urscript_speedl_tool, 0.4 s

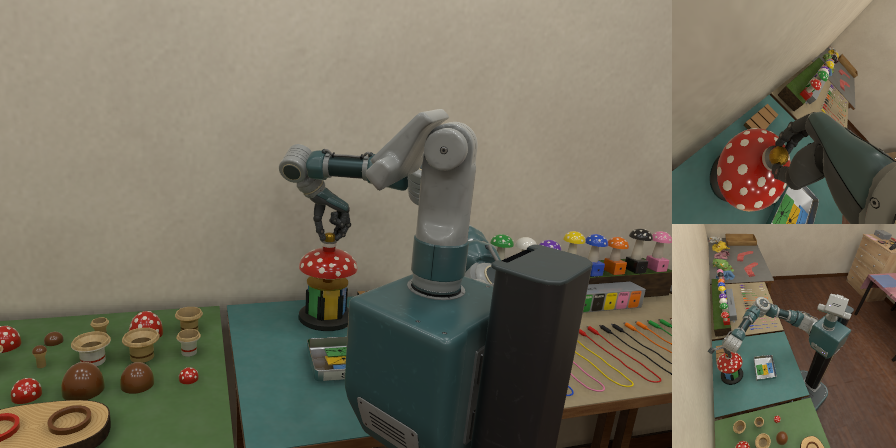R 4 413 1275, 0 100 0, 90 0 44, 22, tips 14 26 124, 24 64 125, 5 63 125, -10 43 56, -22 42 51. Base. Camera 653, 1 29 96, 100 -5 0

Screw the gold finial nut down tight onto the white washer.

speedl(in_tool([0.000, 0.000, 0.000, 0.00, 0.00, 0.00]), a=5)
rq_move(180)
set_thumb([-0.001, -0.019, 0.003])
set_index([0.001, 0.016, 0.003])
set_middle([0.000, 0.016, 0.003])
set_ring([0.000, 0.000, 0.000])
set_little([0.000, 0.000, 0.000])
set_base([0.000, 0.000, 0.000])
